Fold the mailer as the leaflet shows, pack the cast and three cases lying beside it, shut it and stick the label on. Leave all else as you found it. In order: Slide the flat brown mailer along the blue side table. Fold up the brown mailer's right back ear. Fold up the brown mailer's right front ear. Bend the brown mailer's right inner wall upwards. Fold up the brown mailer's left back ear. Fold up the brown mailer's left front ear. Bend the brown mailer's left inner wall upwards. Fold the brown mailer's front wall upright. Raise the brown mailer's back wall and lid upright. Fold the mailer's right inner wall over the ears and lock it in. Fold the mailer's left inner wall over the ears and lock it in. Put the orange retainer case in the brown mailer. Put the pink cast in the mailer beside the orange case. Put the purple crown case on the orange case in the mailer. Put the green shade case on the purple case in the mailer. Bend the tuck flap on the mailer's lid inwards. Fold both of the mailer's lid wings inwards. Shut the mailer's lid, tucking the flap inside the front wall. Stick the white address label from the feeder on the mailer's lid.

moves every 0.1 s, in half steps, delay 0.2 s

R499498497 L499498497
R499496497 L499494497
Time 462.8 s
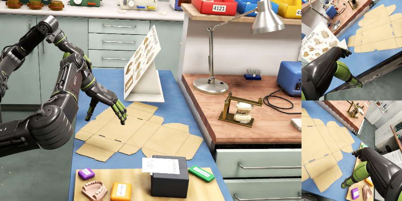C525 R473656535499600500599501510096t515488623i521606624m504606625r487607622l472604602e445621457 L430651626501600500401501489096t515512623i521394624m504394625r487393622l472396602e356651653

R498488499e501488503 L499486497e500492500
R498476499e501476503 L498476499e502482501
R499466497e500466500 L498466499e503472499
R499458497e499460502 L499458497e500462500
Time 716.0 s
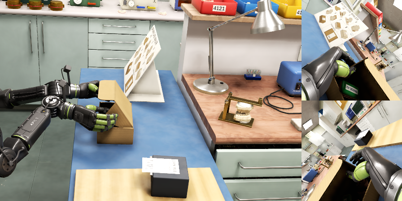C525 R474663559589512545545500411034t515524624i521573625m504571625r487570622l473571610e393676494 L472663609594513470470500405000t515461623i521447625m505447624r488446620l473449609e346678606

R457496492500498500500l499501500
R472498495
hold
hold
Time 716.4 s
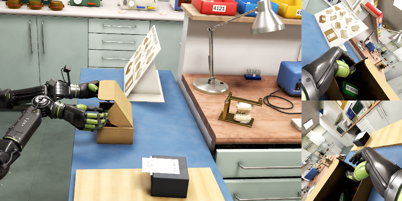C525 R466662558588513546546500411032t515523624i521570625m504570625r487571622l473573610e389677491 L472663609594513470470500405000t515461623i521447625m505447624r488446620l473449609e346678606

hold
hold
R497498454499490502500t500493500i500506500m500507500r500507500l500506500
R497496416498480503500t500490500i500510500m500510500r500510500l500510500
R505486421491476506500e511478381
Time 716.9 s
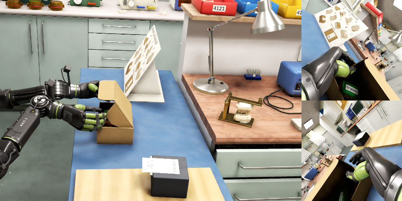C525 R466662555587513548549500413034t515522624i521571625m504571625r487572622l472574610e389677486 L472663609594513470469500405000t515461623i521447625m505447624r488446620l473449609e346678606

R517474454483476510500e531474419
R528466480478478511500e546476451
R532464495474480514500e554476471
R536462500474480514500 Lt504483494l500501500
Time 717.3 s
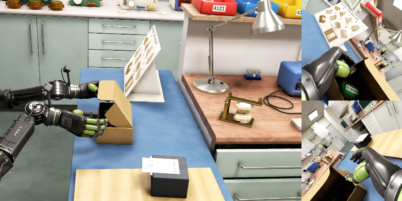C525 R468659544577522559562496421051t515514624i521580625m504580625r487580622l472583610e394672467 L472663608594513470469501405000t515461623i520447625m505447624r488446620l473449609e346678606

R536460500474478514500
R532462503473478515500
R527464506471480514500 Lm500511494
R525466513472480512500
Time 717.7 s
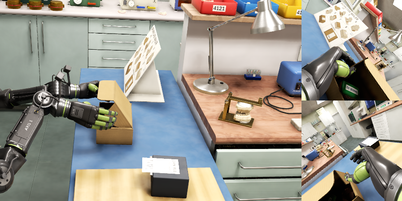C525 R475652544564542564574489433052t515514624i521580625m504580625r487580622l472583610e407666464 L472663608594513470469500405000t516462624i520447625m505447624r488446620l473450609e346678606

R523466516474478514500
R517470521473478515500
R514470526473478515500
R509472533474480514500e563460531
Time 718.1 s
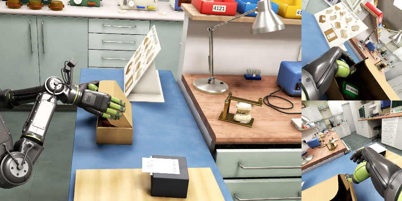C525 R480646547547563562585485450052t515514624i521580625m504580625r487580622l472583610e421659466 L472663608594513470469500405000t516462624i520448625m506448624r488446620l473450609e346678606

R504474537474480514500
R500476539474478514500
R501478542473478515500
R501478542473480515500
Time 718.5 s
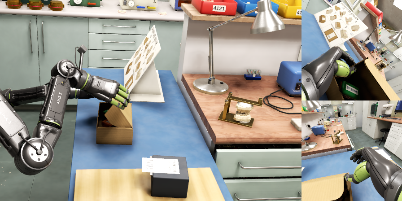C525 R481641554531578554594486467052t515514624i521580625m504580625r487580622l472583610e433650474 L472663608594513470469500405000t516462624i520448625m506448624r488446620l473450609e346678606

R499476543474480514500
R498478545474478514500
R496484548472478512500
R493490553472480512500
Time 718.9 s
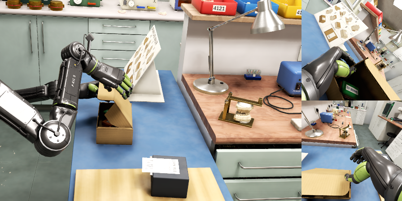C525 R481638562516589542598491482052t515514624i521580625m504580625r487580622l472583610e443641486 L472663608594513470469500405000t516462624i520448625m506448624r488446620l473450609e346678606

R489496558474480514500e524454560
R484504562474478514500e523444555
R481512567474478514500e523436552
R481516570474480514500e518434556
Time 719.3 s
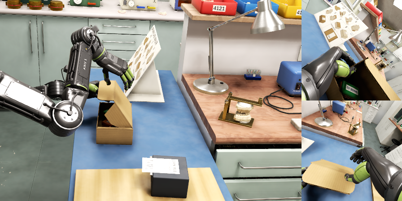C525 R479637575499598522600500501052t515514624i521580625m504580625r487580622l472583610e448631499 L472663608594513470469500405000t516462624i520448625m506448624r488446620l473450609e346678606

R482518568474480514500e511436558
R482522558479482510500e505444552
R484526545484488509500e500460539
R487532525492494504500e499480519
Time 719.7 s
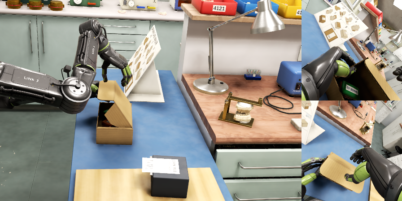C525 R475641587489599504599510514052t515514624i521580625m504580625r487580622l472583610e451617511 L472663608594513470469500405000t516462624i520448625m506448624r488446620l473450609e346678606

R492536509497496501500e501494498
R493542500e501508488
R494538498501500498500
R495524497
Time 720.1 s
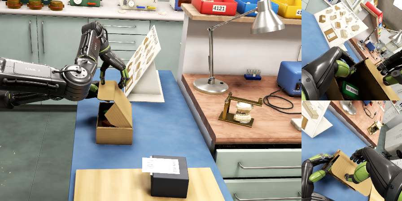C525 R473650592486599497597514518052t515514624i521580625m504580625r487580622l472583610e451615513 L472663608594513470469500405000t516462624i520448625m506448624r488446620l473450609e346678606

R495510497
R497506498i500499500
Ri500498500
Lt503486495i500508497m499509495l500501500
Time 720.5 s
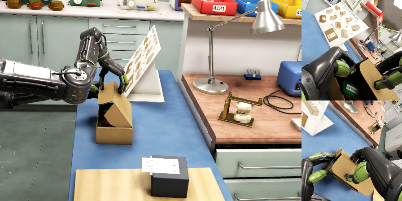C525 R472652592487599498598513518053t515513624i521581625m504581625r487580622l472583610e450616513 L471664608594513470469500405000t516462624i520448624m506448624r488446620l473450609e345678606

Rm500499501 L502494497t501495499i500503499m499503499l500501500
L505492496t500501500i500499500m500499500r500499500l500499500e508498520
Rt501501501 L507490497t500503500i500497500m501496500r500496500l500496500e512496528
L508488496499502497500t500505500i500495500m501494500r500494500l500495500e514496526
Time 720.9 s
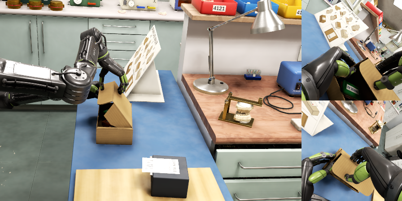C525 R472653592488599498598513518053t515513624i521581625m504581626r487580622l472583610e450616513 L472664608594513470469500405001t515464624i521448625m505448624r488445620l473450609e346678607

Ri501498501 L506488495t500514500i500484500m500484501r500487501l499482501e511496522
L503490495500502500500t500511500i500484500m499486501l499482500e510496521
L502490497i500488501m498489501r500491501
Ri500499500 L499492497500502500500l500493499
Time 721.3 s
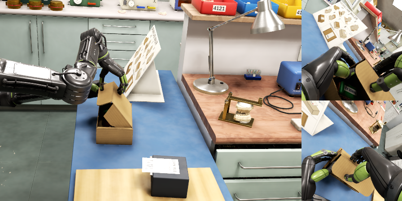C525 R472653592487599498598513518053t515512625i521580626m504580626r487580622l472583610e450616513 L473662608594512469469500405020t515472624i521438625m506437624r488436621l473438610e348677612

Rt500502500 L482492498
Rt500503499 L462494498500502500500r500499500l500498500
L452496499500502500500
L454494500
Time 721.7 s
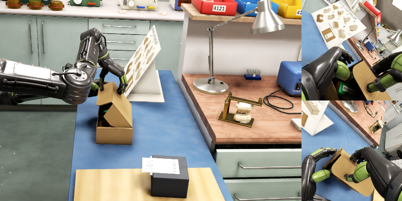C525 R472653592487599498598513518053t515512625i521579626m504580626r487580622l472583610e450617513 L471661607594513468468500405032t515477624i521430626m504430625r488430621l473428609e345677613

Ri500499499 L472496498500502500500
Ri500499499m500500499 L489498498
hold
hold
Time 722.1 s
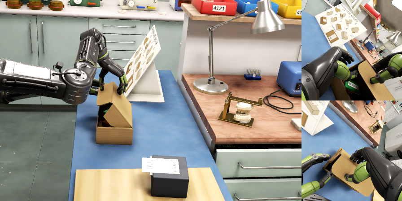C525 R472653592487599498598513518052t515514624i521580625m504580626r487580622l472583610e450617513 L464660607593513466466500406032t515477624i521430626m504430625r488430621l473427609e339676614

hold
L493498539503514499500t500510500i500490499m500490500r500490500l500490500e490478578
L491498574507526500500e481452640
L499492569514530500500i500492500e491442637
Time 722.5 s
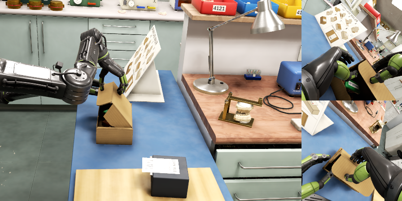C525 R472653591487599498598513518052t515513624i521580625m504580625r487580622l472583610e450617513 L464660608593513465465500406032t515477624i521429626m504430625r488429621l473427609e338675620

Ri500499501 L508492542523528499500r500497500
L515490520527526496500
L519490511529524496500
L522490508531524494500
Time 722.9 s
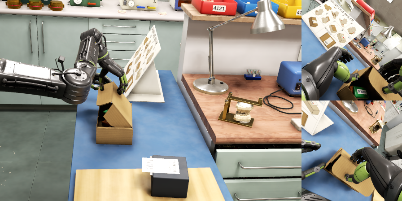C525 R472653592487599498598513518052t515514624i521580626m504580625r487580622l472583610e450617513 L464660620583519447444514418051t515486624i521420625m504420625r488420622l473417609e338664643

L522490508531524494500
L520490509529524496500
Rt500502501 L520488509529524496500
L522490508531524494500
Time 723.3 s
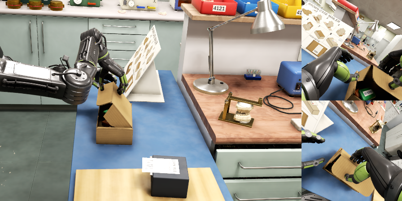C525 R472653592487599498598513518052t515514624i521580626m504580625r487580622l472583610e450617513 L469658622573529438432533434052t515487624i521420625m504420625r488419622l473417609e344656654

L520490506531524494500
L520490506529524496500
Ri499500500 L522488508531524494500
L523488506531524494500
